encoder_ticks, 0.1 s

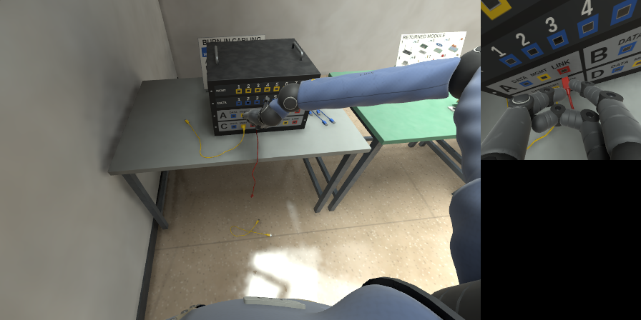R joints 90 44 -111 110 -34 -45 -111, 901 -171 939, 75 10 -66, -20 -90 -38, 0, tips 0 -1 170, 15 23 180, -15 -24 120. Torso joints 751. Base. Head -7 49. Camera 134 -16 1563, 64 -8 -76, -13 -99 0
3071,2552,781,3302,1663,1532,787,0,0,-1,170,15,23,180,-15,-24,120,751,0,0,2048,1966,2610

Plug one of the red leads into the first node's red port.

3071,2552,781,3298,1666,1534,784,1,0,15,159,15,-1,171,-15,-25,119,751,0,0,2048,1966,2610
